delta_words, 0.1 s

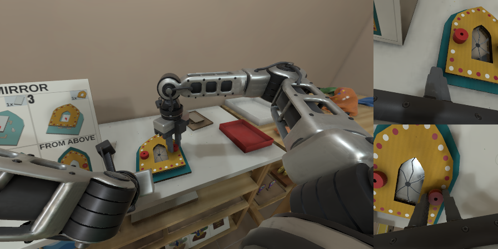R -44 297 337, 0 100 0, 65 0 76, 26. L -148 319 214, -21 74 64, 95 0 32, 0. Base. Head -37 32. Camera 342, 0 53 85, 100 0 0

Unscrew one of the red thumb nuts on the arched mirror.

R right 0 ccw 18 close 26 L down 3 tipaway 0
